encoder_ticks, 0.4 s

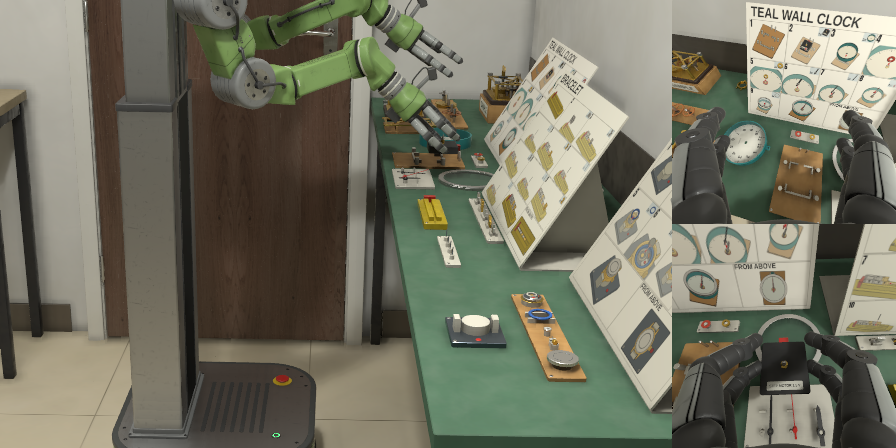R joints -41 -24 36 87 -12 -76 157, 502 5 94, 74 0 -67, 0 -100 0, 46, tips 18 -31 147, 18 31 147, -18 33 147, -18 -33 147. L joints -10 -46 53 108 1 -75 133, 506 202 229, 80 17 -58, 21 -98 0, 126, tips 18 74 147, 18 -74 147, -18 -74 147, -18 74 147. Torso joints 792. Base. Camera 256 -1992 587, 1 94 -33, 100 0 2
1582,1779,2457,3043,1914,1187,3838,46,18,-31,147,18,31,147,-18,33,147,-18,-33,147,1935,1521,2654,3275,2057,1198,3566,126,18,74,147,18,-74,147,-18,-74,147,-18,74,147,792,0,0,2048

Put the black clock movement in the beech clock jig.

1581,1779,2457,3043,1913,1187,3838,46,18,-31,146,18,32,147,-18,-5,133,-18,5,133,1935,1520,2654,3276,2057,1199,3565,126,18,74,147,18,-74,147,-18,-74,147,-18,74,147,792,-1,21,2048
